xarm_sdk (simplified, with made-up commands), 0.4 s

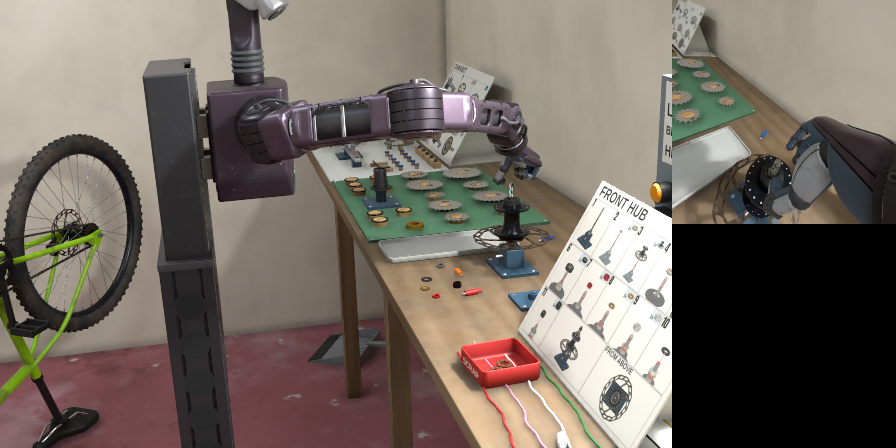R 564 -89 191, -15 35 -93, 92 39 0, 25, tips 13 13 91, 13 65 92, 5 37 62, -9 34 54, -18 32 49. Base. Camera -22 -1746 673, 12 94 -30, 99 -15 -6
arm.set_servo_cartesian([564.1, -89.5, 190.7, -179.9, -22.2, 112.6])
arm.set_gripper_position(265)
arm.move_thumb(13.4, 13.2, 91.0)
arm.move_index(13.2, 65.2, 92.0)
arm.move_middle(5.3, 36.6, 62.2)
arm.move_ring(-8.7, 33.9, 53.8)
arm.move_little(-17.6, 32.4, 49.5)
base.move(0.0, 0.0, 0.0)

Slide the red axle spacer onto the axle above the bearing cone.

arm.set_servo_cartesian([491.6, -128.9, 189.2, -180.0, -22.2, 112.6])
arm.set_gripper_position(189)
arm.move_thumb(14.3, 17.5, 91.0)
arm.move_index(13.7, 58.6, 92.0)
arm.move_middle(5.3, 36.6, 62.3)
arm.move_ring(-8.7, 33.9, 55.1)
arm.move_little(-17.4, 32.9, 49.2)
base.move(-0.1, -0.2, 0.0)
